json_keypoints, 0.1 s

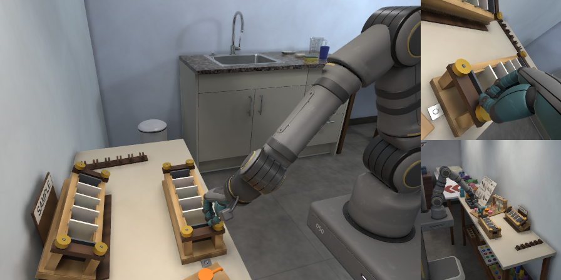R 430 -96 89, 1 0 -100, 38 -92 0, 0, tips 25 44 97, 20 49 105, 4 52 104. Base. Camera 586 361 540, -27 -86 -44, -96 29 1
{"arm": {"points": [428.8, -96.0, 208.8, 426.0, -86.5, 88.7, 433.7, -105.0, 88.8], "thumb": [24.7, 44.0, 97.3], "index": [19.7, 48.5, 104.9], "middle": [4.2, 51.9, 104.3]}, "base": [0.0, 0.0, 0.000]}

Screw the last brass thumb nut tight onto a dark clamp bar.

{"arm": {"points": [424.7, -94.8, 208.6, 421.3, -85.3, 88.6, 428.8, -103.9, 88.6], "thumb": [16.3, 47.5, 95.9], "index": [18.2, 40.5, 101.8], "middle": [4.1, 41.0, 99.3]}, "base": [-0.1, 0.2, 0.001]}
